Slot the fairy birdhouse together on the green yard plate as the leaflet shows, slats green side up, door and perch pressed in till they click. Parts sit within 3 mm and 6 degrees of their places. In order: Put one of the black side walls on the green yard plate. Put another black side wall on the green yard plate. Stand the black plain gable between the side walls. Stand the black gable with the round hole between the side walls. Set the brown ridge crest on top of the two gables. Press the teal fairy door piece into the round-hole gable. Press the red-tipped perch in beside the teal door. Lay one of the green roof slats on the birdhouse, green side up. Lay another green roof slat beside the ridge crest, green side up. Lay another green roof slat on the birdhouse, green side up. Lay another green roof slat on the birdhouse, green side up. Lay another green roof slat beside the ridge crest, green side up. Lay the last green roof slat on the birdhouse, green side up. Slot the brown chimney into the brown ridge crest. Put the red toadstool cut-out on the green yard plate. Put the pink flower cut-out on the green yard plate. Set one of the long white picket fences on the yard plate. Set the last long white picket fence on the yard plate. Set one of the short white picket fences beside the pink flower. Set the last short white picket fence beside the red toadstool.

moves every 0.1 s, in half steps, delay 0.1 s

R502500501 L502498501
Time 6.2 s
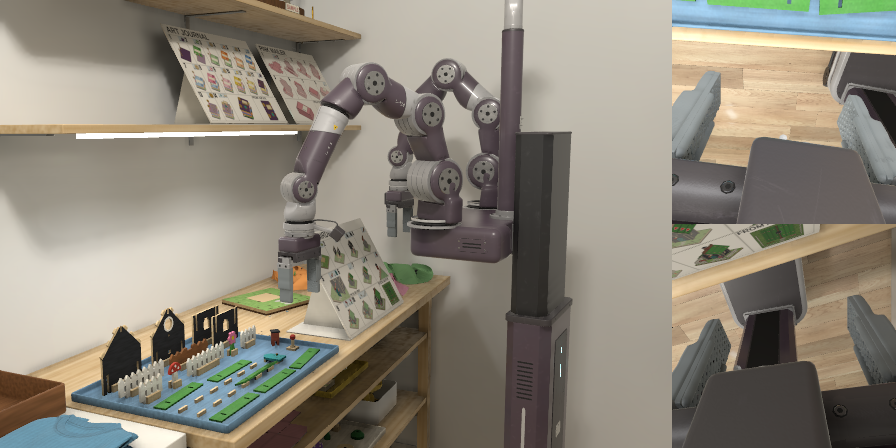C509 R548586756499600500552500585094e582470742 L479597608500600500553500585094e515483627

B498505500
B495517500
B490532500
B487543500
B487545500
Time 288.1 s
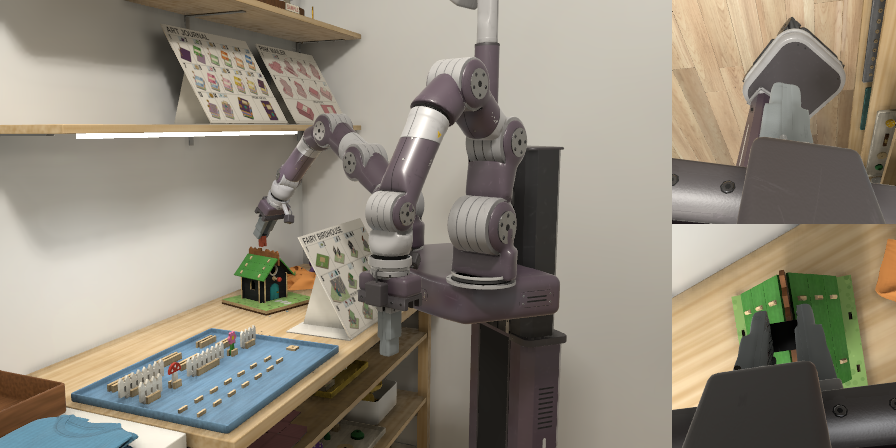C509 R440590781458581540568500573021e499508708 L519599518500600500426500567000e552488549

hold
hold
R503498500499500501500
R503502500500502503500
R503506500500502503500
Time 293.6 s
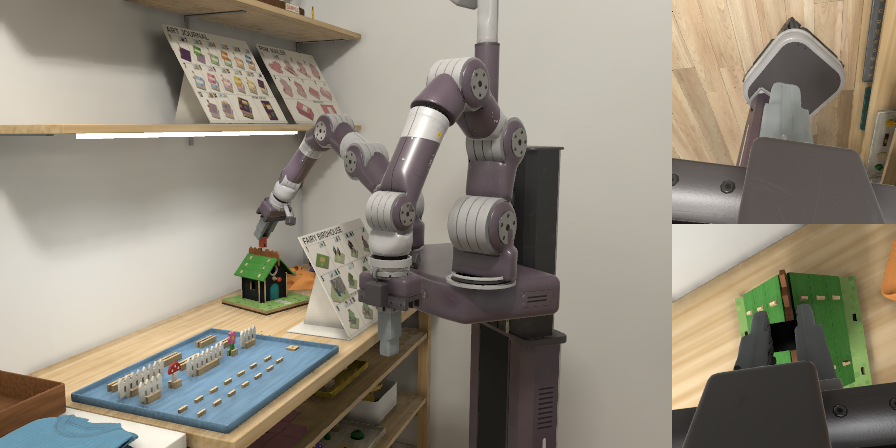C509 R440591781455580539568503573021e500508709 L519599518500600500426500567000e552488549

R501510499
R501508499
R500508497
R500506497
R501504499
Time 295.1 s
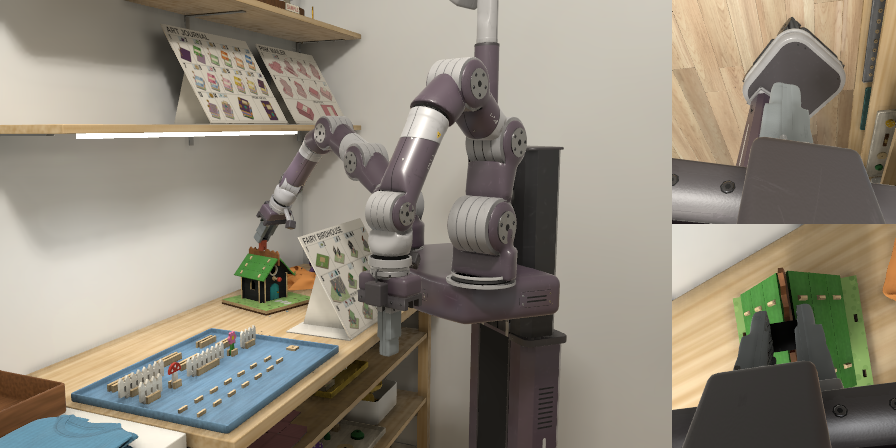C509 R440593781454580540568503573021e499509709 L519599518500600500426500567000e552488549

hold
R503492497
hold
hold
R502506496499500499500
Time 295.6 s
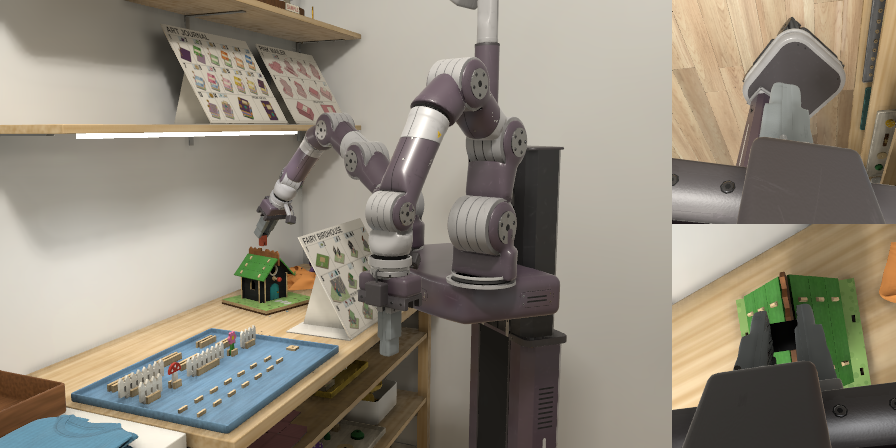C509 R440590781454579540568503573021e500507708 L519599518500600500426500567000e552488549

R505514493
R503516495
R503512497
R501508499
R501506499
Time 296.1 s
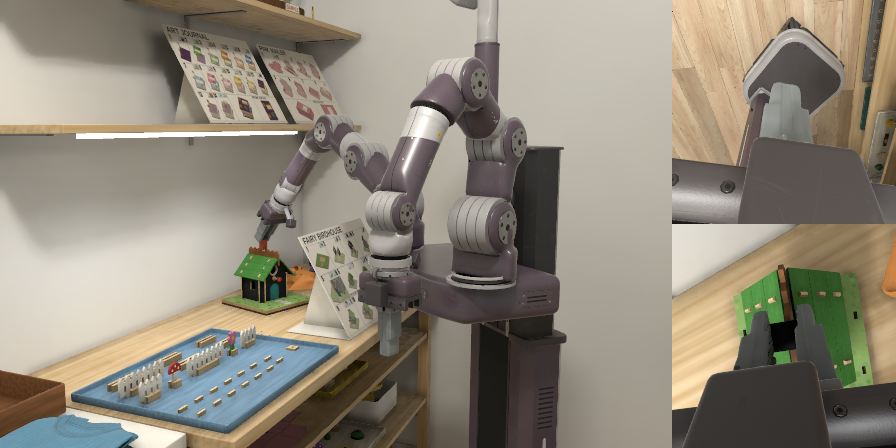C509 R441593780455580539568503573021e499509709 L519599518500600500426500567000e552488549

R501506499
R501504499
R501504499
R501504499
R501504499
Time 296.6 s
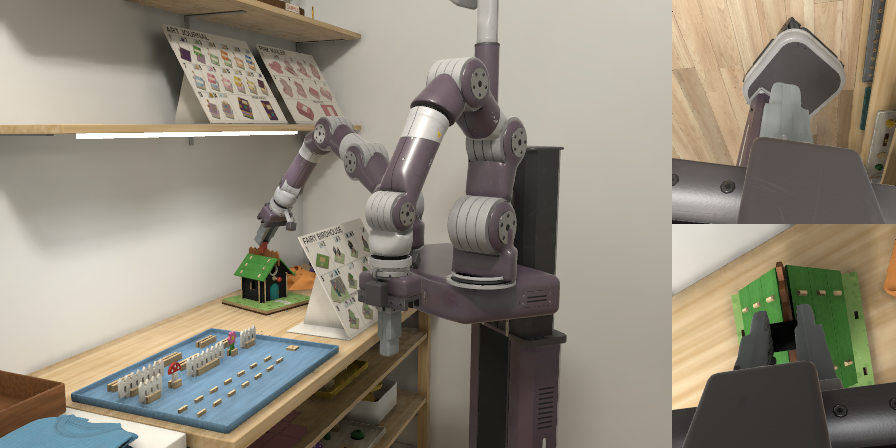C509 R441595780455580539568503573021e499510710 L519599518500600500426500567000e552488549

R501504499
hold
hold
hold
R501500499
R501504499
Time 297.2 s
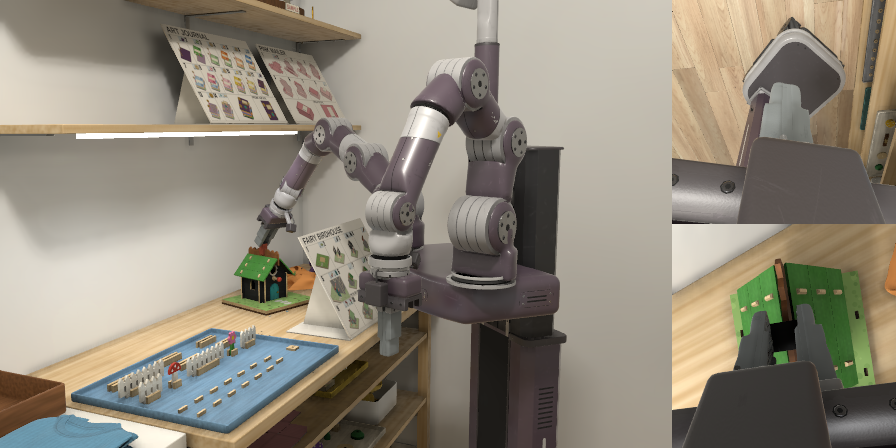C509 R441596780455580539568503573021e499511710 L519599518500600500426500567000e552488549

hold
R501502499500500500517
hold
hold
hold
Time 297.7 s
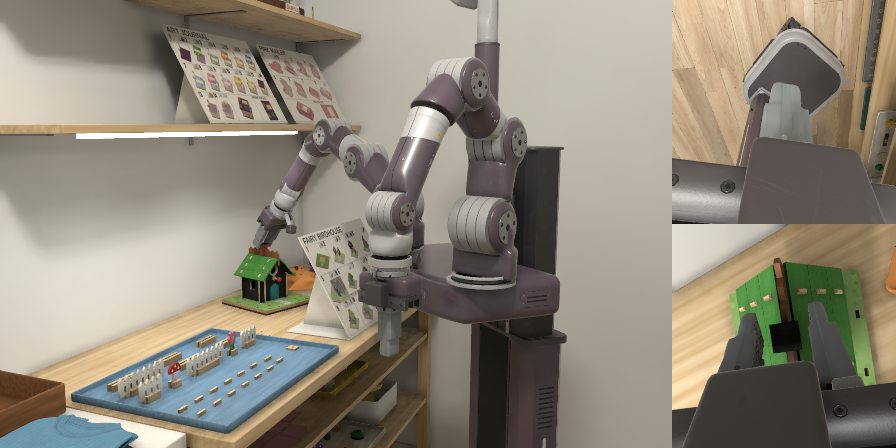C509 R441598780455580539568503573038e499511710 L519599518500600500426500567000e552488549

R502494496
R508480490
R515464484
R514458471
R508462455499498499500
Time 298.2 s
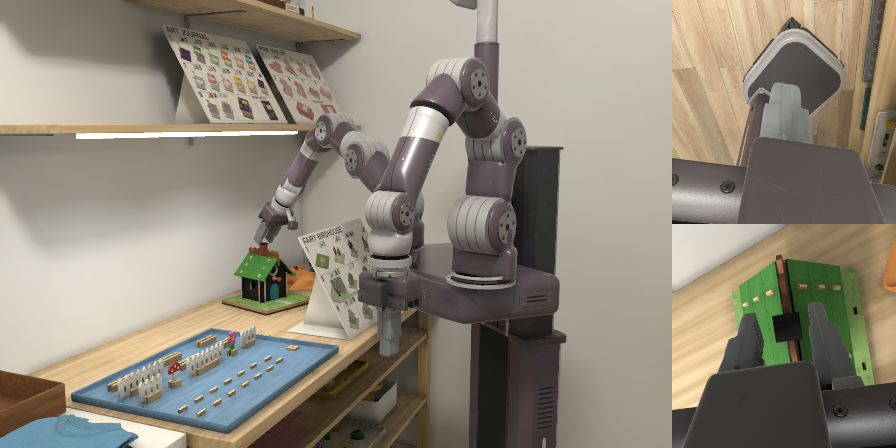C509 R442593778455580539568503573038e500508709 L519599518500600500426500567000e552488549

R497468430497496494500
R491472409496496493500
R487474396496494493500
R486480392495492491510
R485490387493492490500
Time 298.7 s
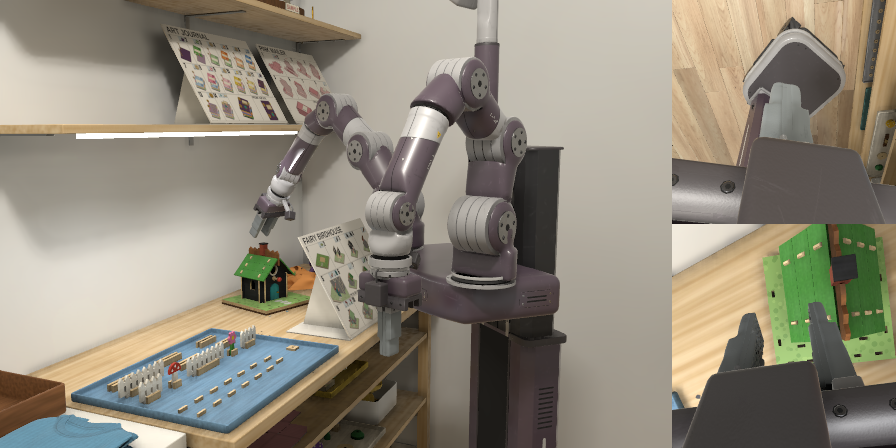C509 R441585758457583536565501576038e501495697 L519599518500600500426500567000e552488549

R485500387495492488500
R485508387495492488500
R483512386493490490500
R483516386493490490500
R485520387492490488500
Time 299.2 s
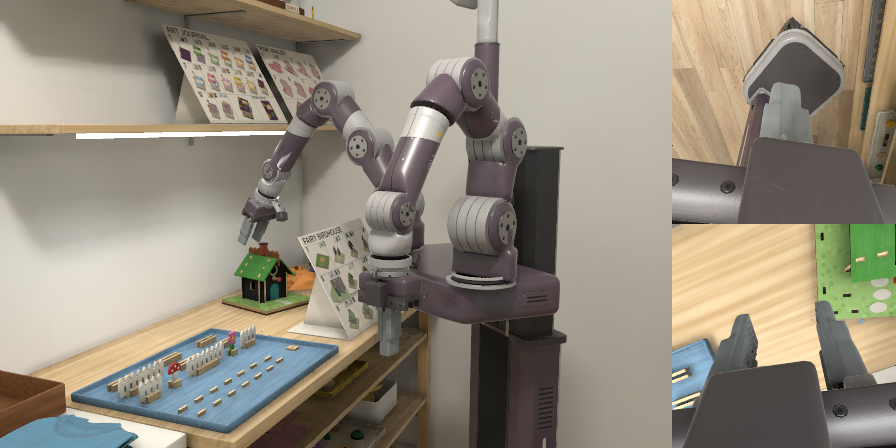C509 R436587726463588529559499581048e498488680 L519599518500600500426500567000e552488549

R485524387492490488500
R485524387493490490500
R485526387493490490500
R485528387493488490500
R485530387492488491500
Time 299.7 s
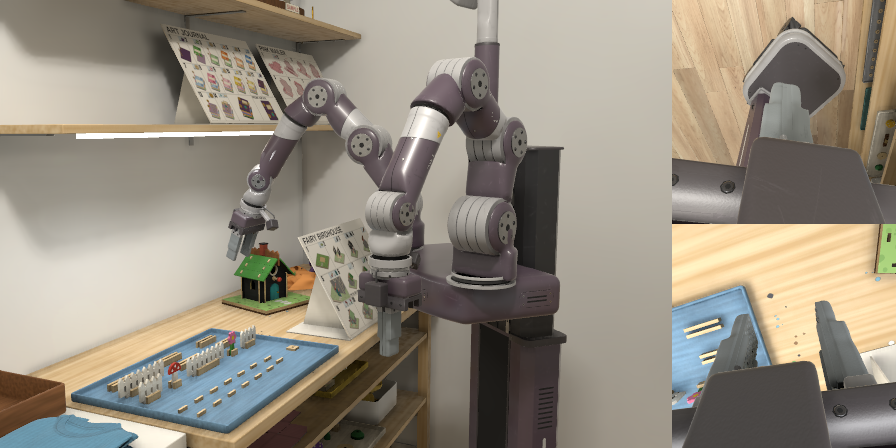C509 R432593700469592522552498585048e494488672 L519599518500600500426500567000e552488549

R486532392492490491500
R485532390492490491500
R486532389493492493500
R486530389493492495500
R485530390493492495500e466518450 Le500502500
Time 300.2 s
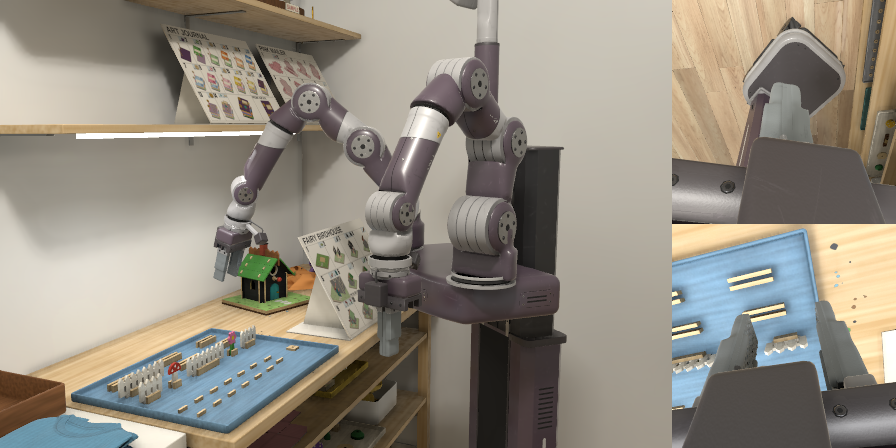C509 R427602669474596514544499590048e485492657 L519599518500600500426500567000e552488549

R484530393
R483528391496496498500
R484528393
R484526393
R484528393
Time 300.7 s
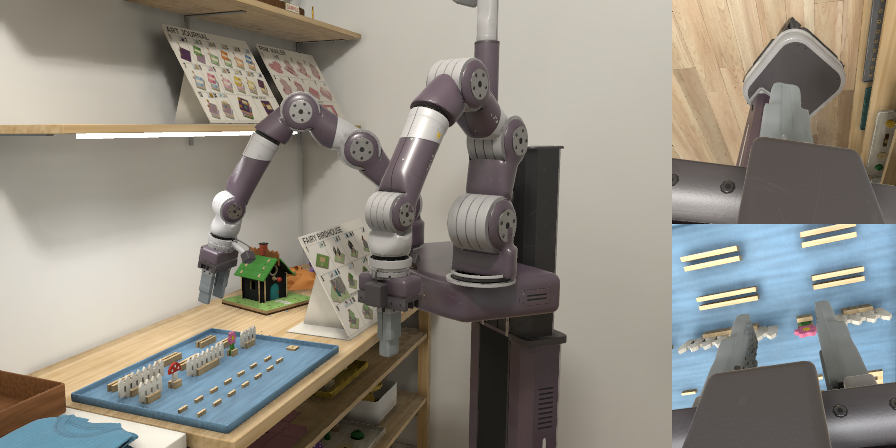C509 R423609644476596511542500591048e479497646 L519599518500600500426500567000e552488549

R482526393
R482524393
R483522391
R483520391
R482520393
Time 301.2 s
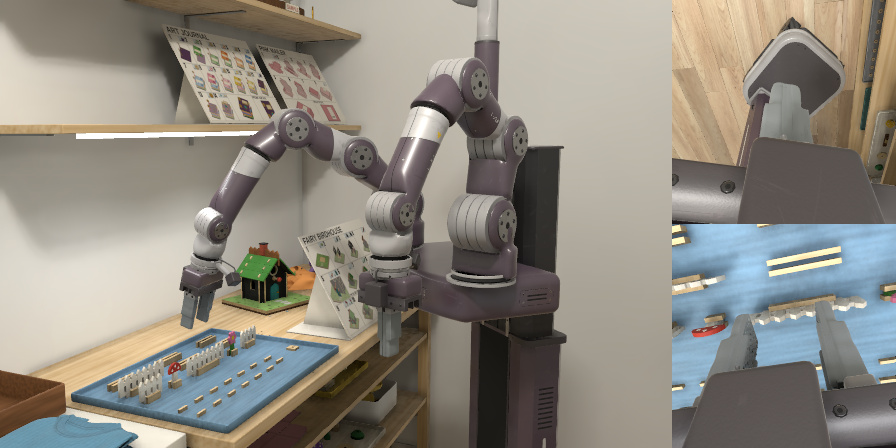C509 R418615616476596511542500591048e475507629 L519599517500600500426500567000e552488549

R481520401
R485524414
R486532443
R490536471
R496524490
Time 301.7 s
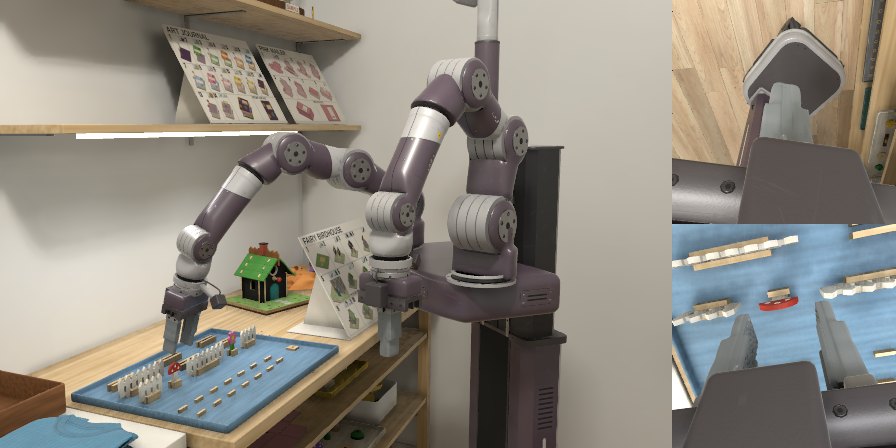C509 R414622596476597511542500591048e473520616 L519599517500600500426500567000e552488549

R499508499500500500500
hold
hold
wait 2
R503498503
R501498504
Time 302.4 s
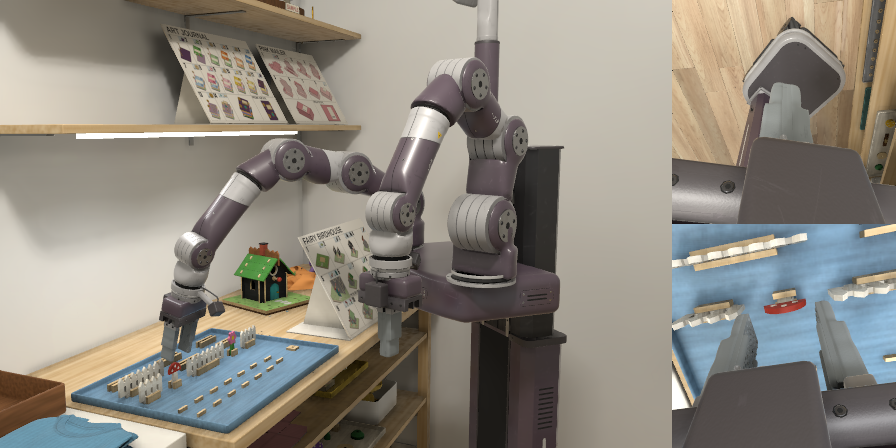C509 R413625595476597511542500591048e472523615 L519599517500600500426500567000e552488549

hold
hold
hold
R499518501499500501500
R497534503
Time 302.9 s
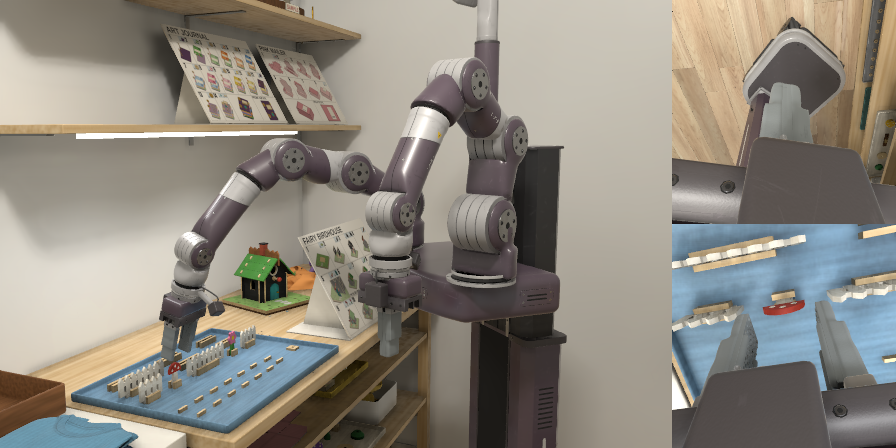C509 R413626595476597511542500591048e472524615 L519599517500600500426500567000e552488549

R496540504
R496536504
R497528503
R499522501
R500514503
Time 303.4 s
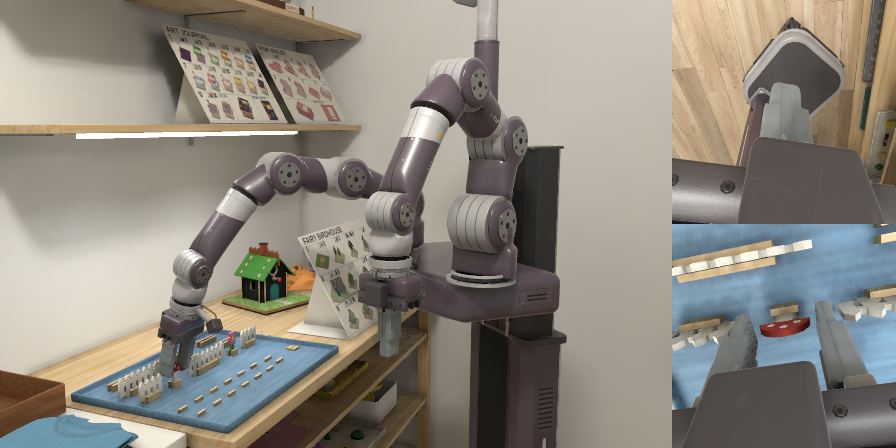C509 R412635596476597511542500591048e470531615 L519599517500600500426500567000e552488549

R499508501
hold
R501500501501500501500
hold
R503498500500500500460
